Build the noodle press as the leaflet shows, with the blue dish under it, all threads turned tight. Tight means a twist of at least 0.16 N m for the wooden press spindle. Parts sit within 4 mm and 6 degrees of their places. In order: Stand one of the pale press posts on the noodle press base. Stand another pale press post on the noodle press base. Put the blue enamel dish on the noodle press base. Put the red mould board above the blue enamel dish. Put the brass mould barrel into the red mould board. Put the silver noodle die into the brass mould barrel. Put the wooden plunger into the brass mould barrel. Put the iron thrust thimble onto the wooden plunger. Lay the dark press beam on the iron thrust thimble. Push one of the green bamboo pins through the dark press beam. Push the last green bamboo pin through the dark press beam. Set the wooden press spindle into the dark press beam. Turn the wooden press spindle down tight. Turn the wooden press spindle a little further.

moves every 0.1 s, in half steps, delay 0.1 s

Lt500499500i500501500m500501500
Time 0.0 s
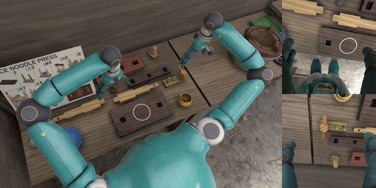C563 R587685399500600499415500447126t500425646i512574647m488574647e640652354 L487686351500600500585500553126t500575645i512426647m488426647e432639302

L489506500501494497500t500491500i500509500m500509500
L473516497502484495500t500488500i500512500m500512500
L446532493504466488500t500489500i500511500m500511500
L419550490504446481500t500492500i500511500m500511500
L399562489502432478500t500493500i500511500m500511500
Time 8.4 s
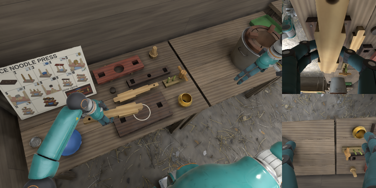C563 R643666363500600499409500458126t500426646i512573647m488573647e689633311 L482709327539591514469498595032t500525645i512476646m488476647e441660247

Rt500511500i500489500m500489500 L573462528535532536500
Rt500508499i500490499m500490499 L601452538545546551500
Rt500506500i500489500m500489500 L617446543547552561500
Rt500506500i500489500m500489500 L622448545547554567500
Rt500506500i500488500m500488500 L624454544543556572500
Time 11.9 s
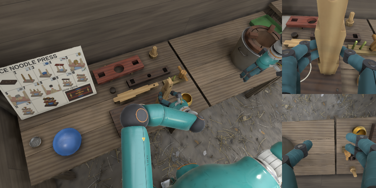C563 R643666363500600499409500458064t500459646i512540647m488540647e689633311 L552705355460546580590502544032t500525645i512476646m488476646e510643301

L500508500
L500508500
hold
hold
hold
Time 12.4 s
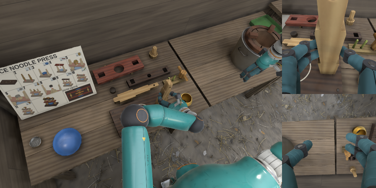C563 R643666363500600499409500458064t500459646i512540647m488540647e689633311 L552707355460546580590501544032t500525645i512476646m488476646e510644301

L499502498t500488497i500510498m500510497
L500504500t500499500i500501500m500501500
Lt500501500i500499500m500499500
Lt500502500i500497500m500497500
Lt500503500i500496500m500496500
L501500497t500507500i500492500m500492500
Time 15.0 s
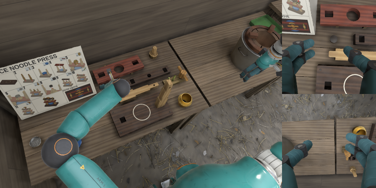C563 R643666363500600499409500458064t500459646i512540647m488540647e689633311 L482702363477584550591500542056t500537646i512464647m488464647e460632273

hold
hold
B500500501
B500497509
B500492524
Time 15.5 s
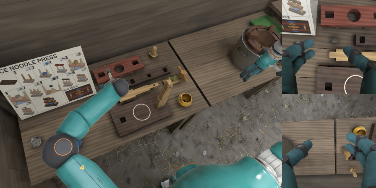C563 R641666364500600499410500456064t500459646i512540647m488540647e689633312 L480702362476583550590500544056t500537646i512464647m488464647e460632272

B499486541
B499482554
B498478563
B498477568
B499477568
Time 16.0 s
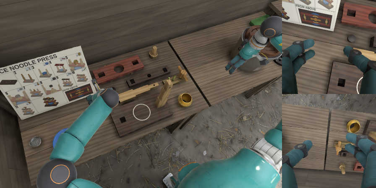C563 R622666377501600499420500440064t500459646i512540647m488540647e678633336 L465702344466583544580500560056t500537646i512464647m488464647e462632251

B499479563
B499482554
B499487540
B500492523
L499500498
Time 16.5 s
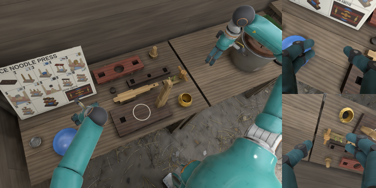C563 R603666386501600499432500427064t500459646i512540647m488540647e665633356 L454702325459583538568500573056t500537646i512464647m488464647e467632233

hold
hold
hold
hold
hold
hold
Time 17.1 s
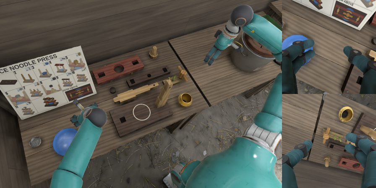C563 R603666386501600499432500427064t500459646i512540647m488540647e665633356 L454702325459583537568500573056t500537646i512464647m488464647e467632233

R488506509501498515500t500502500i500497500m500497500
R475514518501494532500t500503500
R461526526503480548500t500511498i500491499m500491499
R447534529510462558500t500503500i500498500m500498500
R438538528517444562500t500511498i500491499m500491499
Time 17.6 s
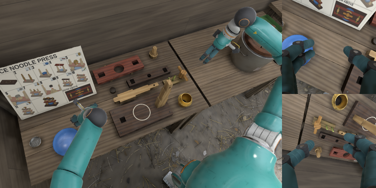C563 R592672391464593499452481414051t500465645i512534646m488534646e671642355 L454702325459583537568500573056t500537646i512464647m488464647e467632233

R433540526526432561500t500497500i500502500m500502500
R428542524535430557500
R424544521543432556500t500494501
R417548519551436553500
R412552517554442550500e476564520 Le500500500
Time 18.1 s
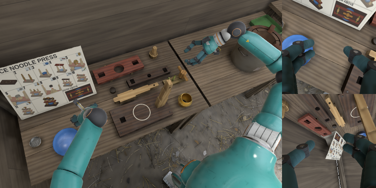C563 R570683397424565493517508402055t500463645i512535646m488535646e674655355 L454702325459583537568500573056t500537646i512464647m488464647e467632233

R402558512551452543500e456586530
R389564506543462535500
R381566497528478517500
R380566484512492498500
R389566472501500474500e401522538
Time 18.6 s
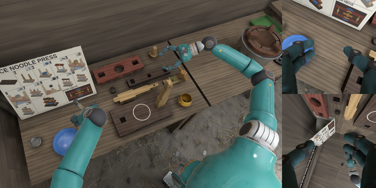C563 R540700395417554488536536414055t500463645i512536646m488536646e656674364 L454702325459583537568500573056t500537646i512464647m488464647e467632233

R398568462498504456500e384510538
R415570451496508435500e367500534
R438572445497510420500e349490526
R465584447499510419500
R488598457499508430500
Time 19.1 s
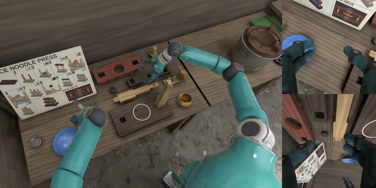C563 R524722382465593490545507411055t500463645i512536646m488536646e621675372 L453702325459583537568500573056t500537646i512464647m488464647e467632233

R500592472499506453500
R503568486500502478500
R502538495
hold
R500502500
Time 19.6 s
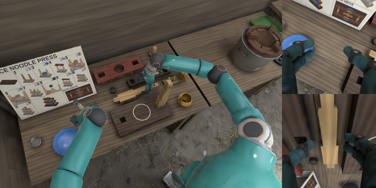C563 R525735379479597490544500410055t500463645i512536646m488536646e611679370 L454702325459583537568500573056t500537646i512464647m488464647e467632233

hold
hold
Re500484504
Re501468508
R498498501e499458509
Re498458507
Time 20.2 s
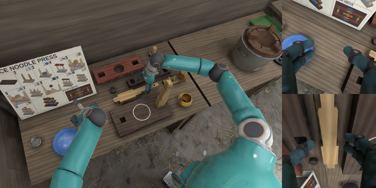C563 R525735379479597490544500410055t500463645i512536646m488536646e611673371 L454702325459583537568500573056t500537646i512464647m488464647e467632233

Re498454507
Re496458506
R500498500e495460504
Re493458503
Re492460501
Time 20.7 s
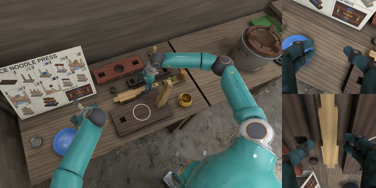C563 R525735379479597490544500410055t500463645i512536646m488536646e610662373 L454702325459583537568500573056t500537646i512464647m488464647e467632233

Re489462500
hold
hold
hold
hold
R500512500498500501500t500505500i500495500m500495500
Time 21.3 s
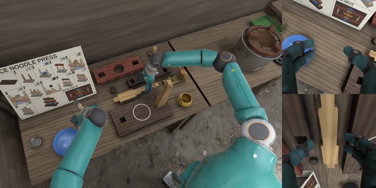C563 R525735379479597490544500410055t500463645i512536646m488536646e608657373 L454702325459583537568500573056t500537646i512464647m488464647e467632233

R501528502
R501542502498500501500t500505500
R500550500t500505500i500495500m500495500
R500546500t500505500i500495500m500495500
R500534500t500505500i500495500m500495500
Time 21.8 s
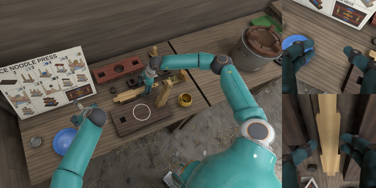C563 R525745379479597489544499410041t500470645i512529646m488529646e607663372 L454702325459583537568500573056t500537646i512464647m488464647e467632233

R500518500t500505500i500495500m500495500
Rt500505500i500501500m500495500
Rt500501500i500500501m500500501
Rt500509497i500493498m500494498
Rt500517494i500486496m500487496
Rt500523491i500481494m500481494
R500496500i500483495
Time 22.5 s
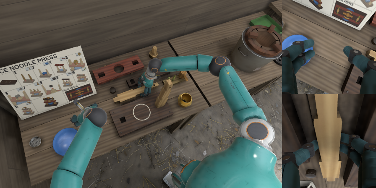C563 R525747379479597489544499410032t500475645i512525646m488525646e607664372 L454702325459583537568500573056t500537646i512464647m488464647e467632233

R500480500t500523491i500482495m500481494
R498454501
R490420497507502497500
R484390493517500494500
R478376481533492492500e476416494
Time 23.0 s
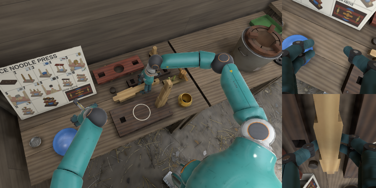C563 R524732379481598495544503410032t500475645i512525646m488525646e607655372 L454702326459583537568500573056t500537646i512464647m488464647e467632233

R470376467549482488500e463416487
R466382451562468483500e439424476
R465392436568458476500e424426465
R465406426571450473500
R467422419568444470500
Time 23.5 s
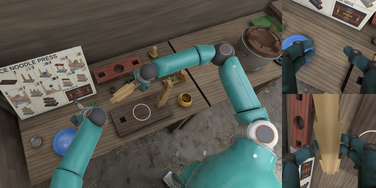C563 R516702367491589545572537441032t500475645i512525646m488525646e591635365 L454702325459583537568500573056t500537646i512464647m488464647e467632233

R469440413566442466500
R469450409565442464500
R469468403564442465500e408466416
R468484401564442465500e407456392
R467510403565446469500e403460364
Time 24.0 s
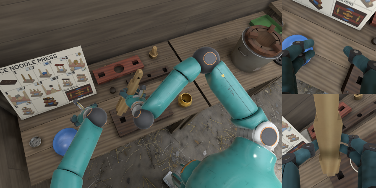C563 R507691344478553582597523511032t500475645i512525646m488525646e566623344 L454703325459583537568500573056t500537646i512464647m488464647e467632233

R466528412565454473500e406492362
R477544440550468481500e429528399
R486540469532484488500
R494526490515494494500
R499508496
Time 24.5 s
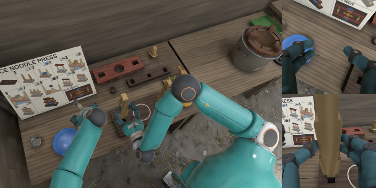C563 R501698330462523589592497540032t500475645i512525646m488525646e549627320 L454702326459583537568500573056t500537646i512464647m488464647e467632233

hold
hold
R500498500495500498500
R500498500490498495500
R501496497490498495500
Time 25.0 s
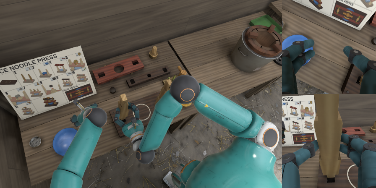C563 R501698330461528588591497541032t500475645i512525646m488525646e550626321 L454702325459583537568500573056t500537646i512464647m488464647e467632233

R501496497490500495500
hold
hold
hold
hold
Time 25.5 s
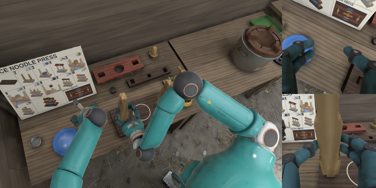C563 R501698330462532587591497541032t500475645i512525646m488525646e551625323 L454702325459583537568500573056t500537646i512464647m488464647e467632233

R501502502
R501504502502498499500
R501508502
R500510500
R500510500
